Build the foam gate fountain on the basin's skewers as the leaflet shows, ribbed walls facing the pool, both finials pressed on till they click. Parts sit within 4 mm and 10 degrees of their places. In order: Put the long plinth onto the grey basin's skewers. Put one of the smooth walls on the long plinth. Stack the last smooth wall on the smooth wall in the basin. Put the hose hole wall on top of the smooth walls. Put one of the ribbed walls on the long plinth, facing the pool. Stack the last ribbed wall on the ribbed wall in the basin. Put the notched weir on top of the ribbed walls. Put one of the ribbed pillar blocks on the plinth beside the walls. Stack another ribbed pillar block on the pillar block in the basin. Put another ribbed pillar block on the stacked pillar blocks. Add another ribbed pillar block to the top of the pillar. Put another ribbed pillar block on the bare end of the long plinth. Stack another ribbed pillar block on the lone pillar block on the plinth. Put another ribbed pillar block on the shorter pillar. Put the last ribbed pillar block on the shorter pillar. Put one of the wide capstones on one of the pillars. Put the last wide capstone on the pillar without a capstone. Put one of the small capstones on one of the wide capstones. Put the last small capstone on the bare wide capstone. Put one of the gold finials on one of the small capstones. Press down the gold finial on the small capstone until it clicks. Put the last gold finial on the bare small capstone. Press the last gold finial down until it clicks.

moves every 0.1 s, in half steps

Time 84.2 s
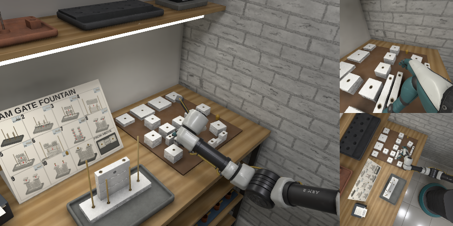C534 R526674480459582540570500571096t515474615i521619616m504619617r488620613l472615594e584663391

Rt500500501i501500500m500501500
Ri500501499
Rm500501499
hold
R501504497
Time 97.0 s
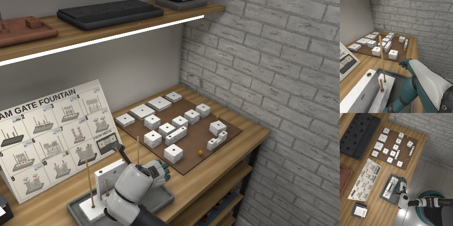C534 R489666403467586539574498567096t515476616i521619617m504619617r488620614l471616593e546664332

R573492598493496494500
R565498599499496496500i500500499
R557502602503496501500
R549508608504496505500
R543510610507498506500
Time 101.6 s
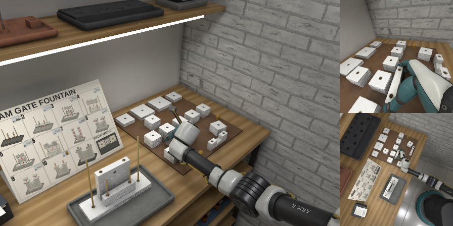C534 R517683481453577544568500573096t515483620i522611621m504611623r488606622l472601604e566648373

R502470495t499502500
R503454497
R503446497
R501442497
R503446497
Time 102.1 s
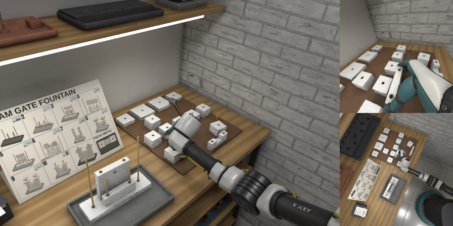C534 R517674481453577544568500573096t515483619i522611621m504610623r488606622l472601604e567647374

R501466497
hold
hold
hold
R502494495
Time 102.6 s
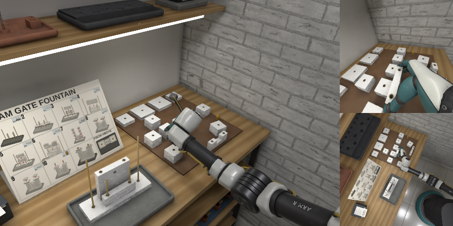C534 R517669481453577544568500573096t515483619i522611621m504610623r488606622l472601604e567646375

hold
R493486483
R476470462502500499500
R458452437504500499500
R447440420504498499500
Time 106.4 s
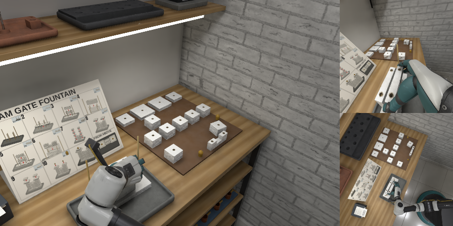C534 R469657397458576550576498565096t517484620i521611621m504610623r488606622l472603603e534653325

R504566499
R502556499500500500500
R502534499
hold
R503498497
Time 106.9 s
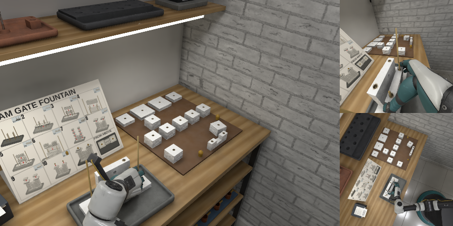C534 R469668397459576550576498565096t516484620i521611621m504610623r488606622l472603603e537658324

hold
hold
R502498499
R502502499
hold
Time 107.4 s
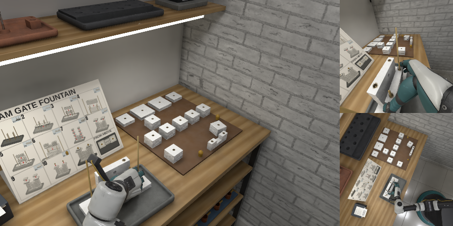C534 R469668397459576550576498565096t516484620i522611621m504610623r488606622l472603603e537658324

R504500499
hold
hold
R501496497
hold
hold
hold
R501496497500500500500
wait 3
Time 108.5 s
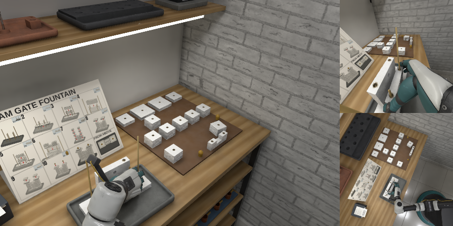C534 R468668397459576550576498565096t516484620i522611621m504610623r488606622l472603603e537658324

R501496497500500500500
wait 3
Rt499503501i499497501
Rt500501500i500499500m500499500l500501500
Rt500499499i500501499m500501499r500501500
Rt500497499i500503498m500503498r500503498l500502499
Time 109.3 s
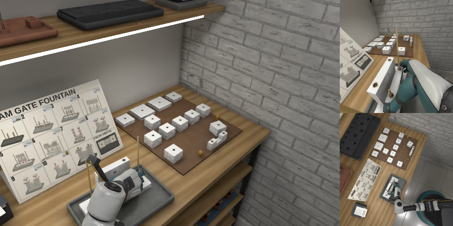C534 R468668397459576550576498565096t516482619i522613620m504611622r488607622l472603603e537658324

Rt500495498i500505497m500505497r500505497l500504497
Rt501492496i500508495m500509494r500510494l500514489
Rt499493496r500509495
Rt496496497r500509494
Rt499498498i499501499r500506496
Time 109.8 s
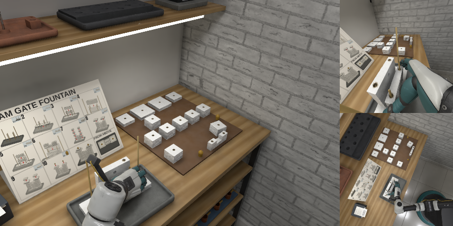C534 R468668397459576550576498565096t515474615i522621615m504621616r488618615l472615594e537658324

Rm500501500
R503494497t501501501i500498502m500499502r500500501l499500500
R514482486t500502502m500500501
R531468475498500501500t500500501i500498501m500498501r500498501
R555458483496500500500
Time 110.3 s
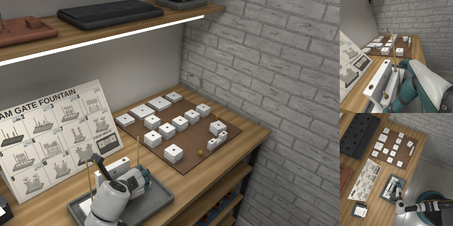C534 R471665394459576550576498565096t515476616i521619616m504620617r488620614l472615595e538660322

R577458504492502497500t500499499l500502498
R588468538490502495500
R586484565487502494500
R584496583486504492500
R581502586488504492500
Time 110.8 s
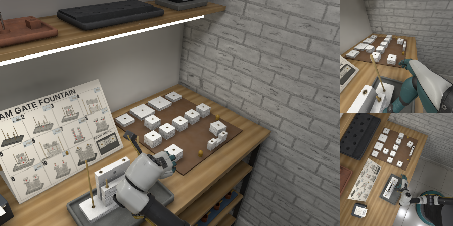C534 R494660408463583542577502564096t515475615i521619616m504619617r488619614l472615595e547665334

R580506583491502493500
R580508583491500493500
R582508582493500494500
R582510582495500493500
R581512580496498495500
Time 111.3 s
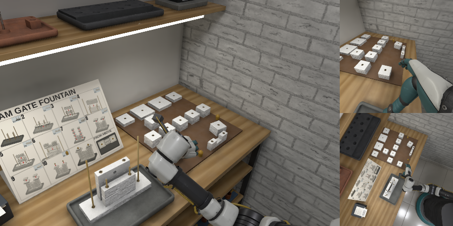C534 R512664428468587537577502564096t515475615i521619616m504619617r488619614l472615595e563665355

R583512579496496495500
R583512579497496497500
R585512579499496496500
R586512578499496496500
R586512578499496496500
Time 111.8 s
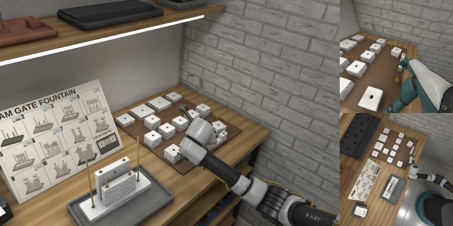C534 R535669452470590532574501567096t515475615i521619616m504619617r488620614l472615595e587660373

R586512576499494496500
R588512575499494496500
R587512573499494498500
R583510570500494500500
R570508558
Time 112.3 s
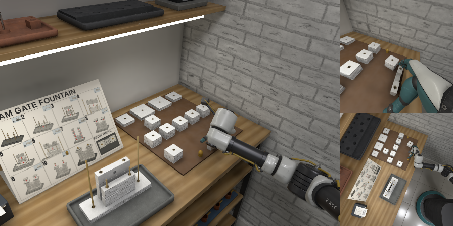C534 R556673472470591530571500571096t515475615i521619616m504619617r488620614l472615595e610645383

R552504540500496500500
R529500519
hold
hold
hold
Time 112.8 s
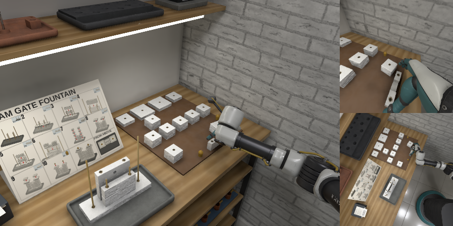C534 R561674476469591529570501572096t515475615i521619616m504619617r488620614l472615595e615640385

R503510497
R504524499
R504532499
R502530499
R501524497
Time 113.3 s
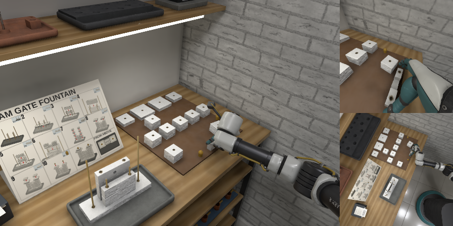C534 R562680477469591529570501572096t515475615i521619616m504619617r488620614l472615595e614644384

R501516497502500499500
R502508495
hold
hold
Rt500502502i500495504m500495504r500494504l500495504
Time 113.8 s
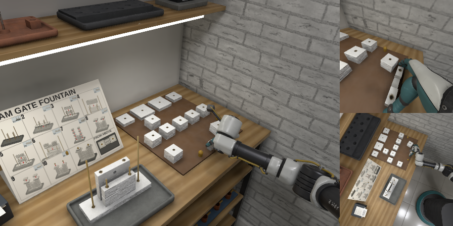C534 R562683476470591529570500572096t515475615i521619616m504619617r488619614l472614595e613646383

Rt500509506m500497503r500495503l500497502
R501496497t500505502i500498500m500499500r500495503l500498502
Rt500500499i500495503m500495503r500496503l499497502
Rt500499499i500495503r500496503
Rt500496498i500496502r500496502
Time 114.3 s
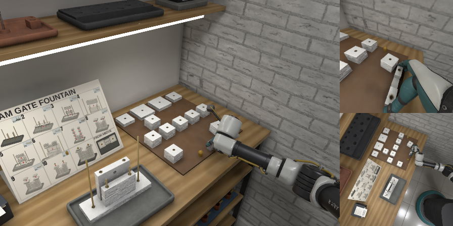C534 R562683477470591530570500572096t515479618i521611621m504612622r488611619l472607600e613646383

Rt500499500i500499500m500500499r500495502l500498502
Rt500504502i500498501m500500499
Rt500507503i500497501m500499500r499500500l501500500
Rr500499501l500499501
Rt500505501i500495502m500497501r500498501l500499501
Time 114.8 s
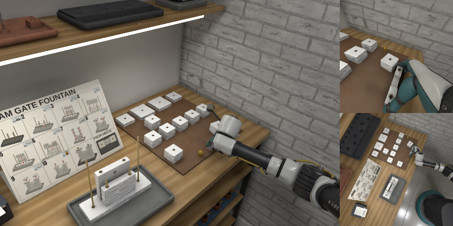C534 R562683477470591529570500572096t515482619i521611621m504611622r488608621l472605602e613646383

Rt500503501i500494503m500498501
R501494497m500498501
R501484497
R501472497
R501456497
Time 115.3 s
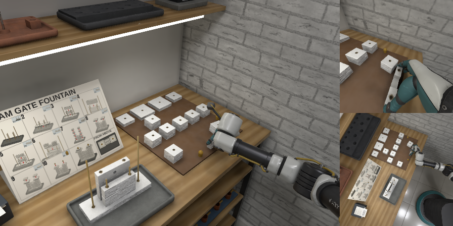C534 R562680477470591530570500572096t515482620i521610622m504610623r488606622l472602603e614644383

R501448497
R501442497
R502446495
R502464495
hold
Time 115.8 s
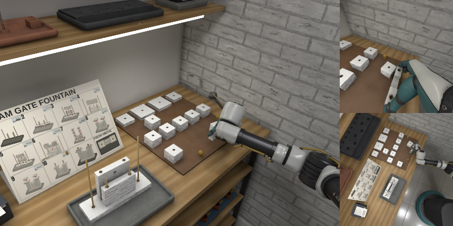C534 R562669477470591530570500572096t515482620i521610622m504610623r488606622l472602603e616637386

R501496497
hold
R498494494
R474486482
R447474469502500499500
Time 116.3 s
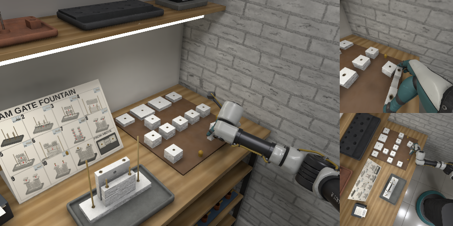C534 R558668475470591530570500572096t515482620i521610622m504610623r488606622l472602603e614638386

R422464455
R409460448504500499500t499502500
R401458444504500499500
R401456444
R403456445503500497500
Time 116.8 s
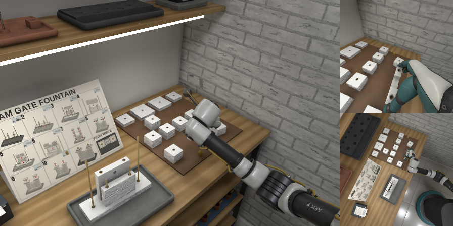C534 R535658462471590532570498572096t515482619i521610622m504610623r488606622l472602603e587651379

R403456444
R403456444
R403454445504500499500
R403454444
R405456443503500497500
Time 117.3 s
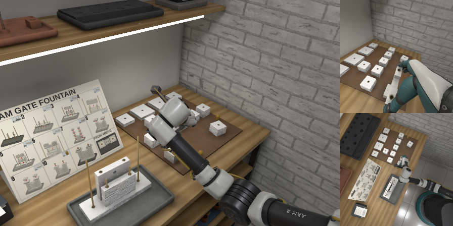C534 R510647447473590534570495571096t515482619i521610622m504610623r488606622l472602603e558649367

R405456443
R404456441504500499500
R406454440
R409454437504498499500
R412452436
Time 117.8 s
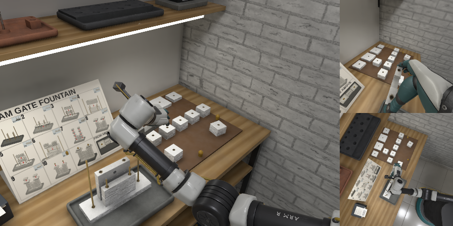C534 R485637432475590536569491572096t515482619i521610622m504610623r488606622l472602603e537636354

R413454431502496499500
R416456428502496499500
R419462424
R425474418501500504500
R436494413498502505500
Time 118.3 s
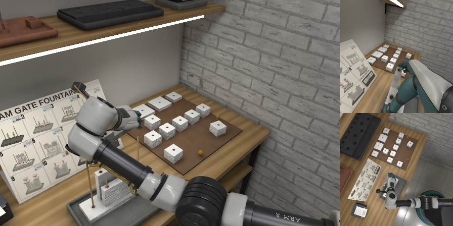C534 R464628412474589536568491572096t515482619i521610622m504610623r488606622l472602603e525620341

R469526422496506506500
R504552438494510507500
R529566454492512507500t500503501i498495501m501499500
R535558463493512505500
R531546471494510502500
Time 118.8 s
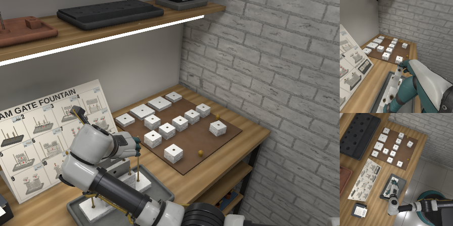C534 R467642399473590534575498566096t515482619i520610622m505610623r488606622l472602603e525632333

R525534475496506501500
R516516485
hold
hold
Ri501495502m499499500
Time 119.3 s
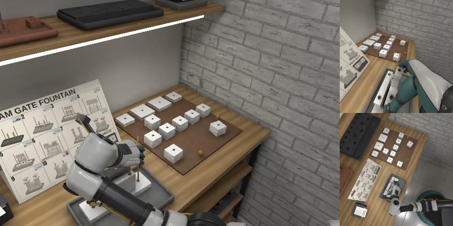C534 R469646397473590533576499565096t515482619i520610622m505610623r488606622l472602603e527638331

hold
hold
R501502497499500498500t500504502i500496502
R499510496499500496500
R497518497499500496500
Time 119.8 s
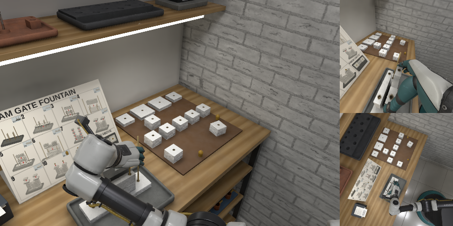C534 R469647397474591533576498565096t515483620i521611622m504610623r488606622l472602603e527638331

R499520496
R501522497
R501524497
R502532499
R502536499
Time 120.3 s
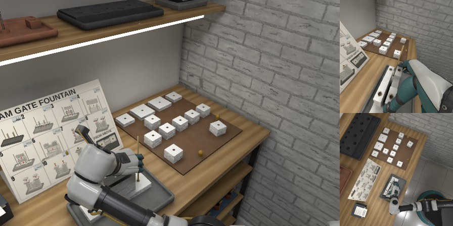C534 R469655397475591532576498565096t515483620i521611622m504610623r488606622l472602603e528640331

R503530497
hold
R502504499
hold
R502500499
R501496497500500500500
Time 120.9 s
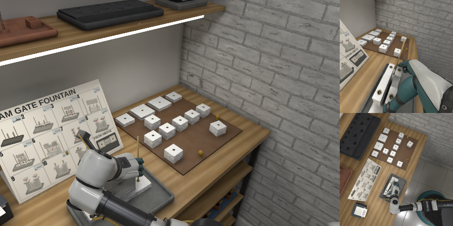C534 R469658397474591532576499565096t516482620i521611622m504610623r488606622l472602603e529643330

hold
hold
hold
R501496497
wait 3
Rt500503500i500497501
Rt500501500i500499500m500499500l500501500
Rt500498499i500501499m500501499r500501500
Rt500496498i500503498m500504498r500504498l500502499
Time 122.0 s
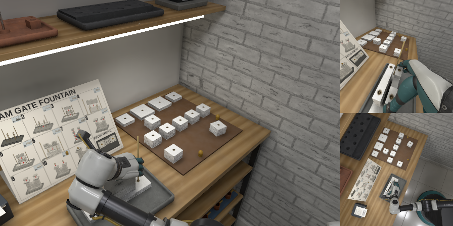C534 R469658397474591532576499565096t516481619i521612621m504611622r488606622l472603603e529642330

Rt500495497i500506496m500506496r500507496l500505496
Rt501491495i500510493m500509494r500510494l500514489
Rt499494497i500507495r500509495
Rm500505497r500509494
R506494493t499500499l499505495
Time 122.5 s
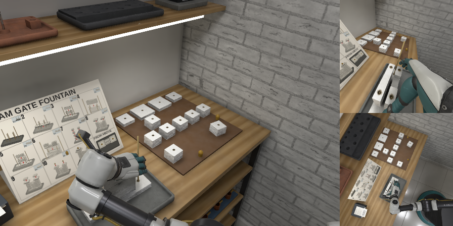C534 R469658397474591532576499565096t515473615i521621614m504620616r488619614l472615594e529642330

R518488480t500500499m500501500
R530476467499500498500
R529456465
R519446473
R510462487
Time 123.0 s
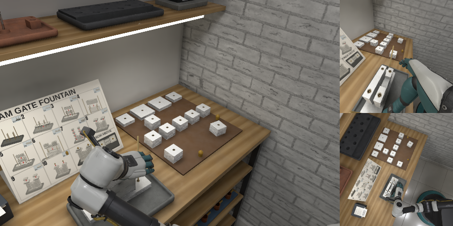C534 R474651391475591532576498565096t515474614i521621614m504621616r488622612l472615594e530645327

hold
hold
R501496497
R501492497
R500484496e500488500
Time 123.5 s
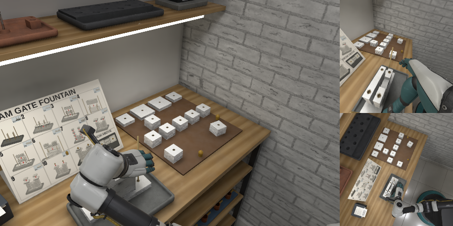C534 R475649390475591532576498565096t515474614i521621614m504621616r488622612l472615594e529645327

R501470497503500501500e504472499
R503454497e506454500
R503446497e506442500
R503444497e504438500
R501446497e505438502
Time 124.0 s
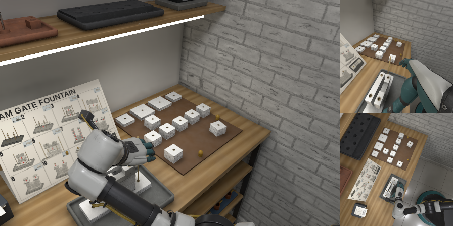C534 R475636390475591533576498565096t515474614i521621614m504621616r488622612l472615594e530634327

R501448497e504440500
R501454497e504444500
R501454497e504446500
R501456497e504448500
R501456497e504448500
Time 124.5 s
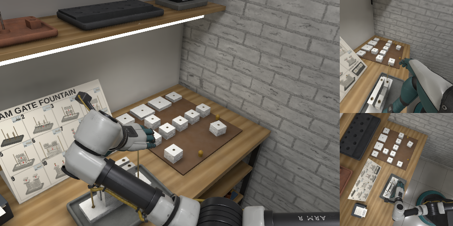C534 R475626390475591533576498565096t515474614i521621614m504621616r488622612l472615594e531619326

R501458497e504448500
R501456497e504446500
R501460497e504448500
R501474497e504460500
hold
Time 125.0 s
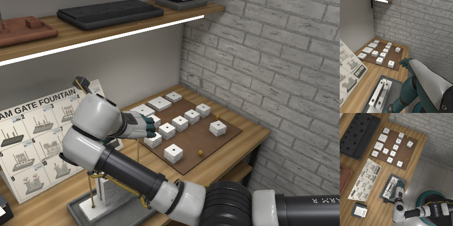C534 R475617390475591533576498565096t515474614i521621614m504621616r488622612l472615594e533607326

hold
hold
R501492497500500500500
hold
B500499501
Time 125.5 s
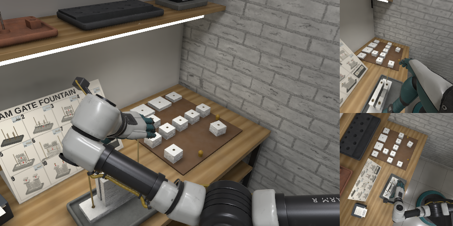C534 R474617391475591533576498565096t515474614i521621614m504621616r488622612l472615594e533606326

B502493507
R501496497 B504482520
B508469534
B511457548
B515448557
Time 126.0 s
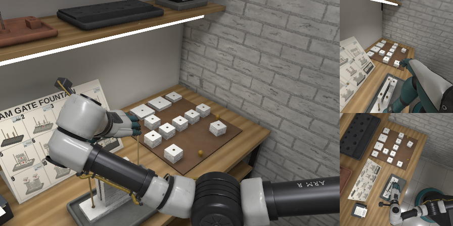C534 R465616390472591531570498571096t515474614i521621614m504621616r488622612l472615594e529606333

B517442564
B517439567
B517440567
B516445562
B514450556
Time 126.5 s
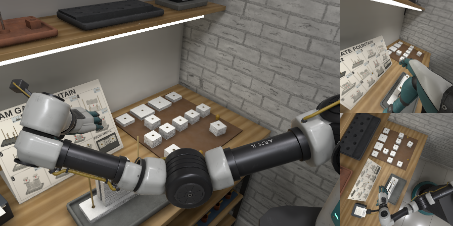C534 R439617390466591523552498586096t515474614i521621614m504621616r488622612l472615594e515606347

B511460545
B508471532
B504485516
hold
hold
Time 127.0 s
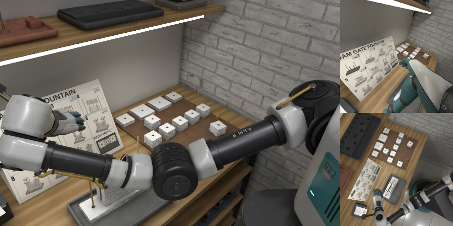C534 R429617386464591519543498590096t515474614i521621614m504621616r488622612l472615594e509606351

hold
hold
hold
hold
hold
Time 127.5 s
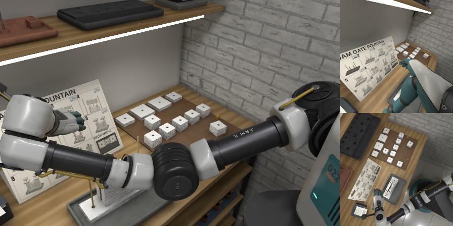C534 R429617387464591519543498590096t515474614i521621614m504621616r488622612l472615594e508606352

hold
hold
hold
R517508528499494492500t500502502i500493505m500493505r500493505l500493505
R532520559496486484500t500512507i500488508m500488508r500488508l500489508
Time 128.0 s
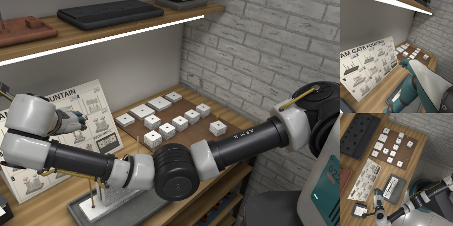C534 R430618388465592519541497591096t515474615i521620616m504620617r488620613l473613596e509607353

R545528583494480479500t500512507i500487508m500488507r500488508l499489508
R551532592494476474500t500509505i500487506m500488505r500488505l499489506
R554536599496472474500i500487503m500488502r500488502l500490505
R553536597496472474500t500505502i500490502m500489501r500489501l500492504
R551538598499472475500t500511502i500489500m500487500r500487500l500494503
